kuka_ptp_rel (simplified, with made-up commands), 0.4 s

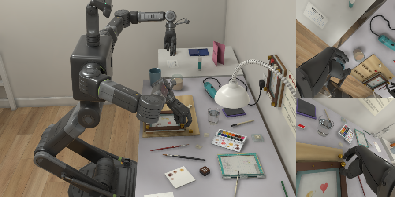R joints 89 38 -102 121 43 -94 115, 452 -151 61, 0 0 -100, 88 -48 0, 32, tips 15 23 124, 23 71 125, 7 70 125, -10 40 66, -22 39 59. L joints 116 79 -109 87 119 -90 91, 422 402 201, -9 -88 -47, -5 -46 88, 23, tips 15 -27 124, 24 -66 125, 6 -66 125, -10 -40 66, -21 -39 59. Torso joints 232. Base. Camera 381 -1607 1117, -5 85 -53, 100 3 -5

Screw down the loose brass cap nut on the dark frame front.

R: PTP_REL {A1 6.59, A2 13.14, A3 -7.50, A4 0.36, A5 2.95, A6 38.99, A7 -46.43}
R: GRIP(32.0)
L: PTP_REL {A1 -0.09, A2 -0.08, A3 -0.04, A4 -0.33, A5 0.08, A6 -0.02, A7 -0.27}
L: GRIP(23.5)
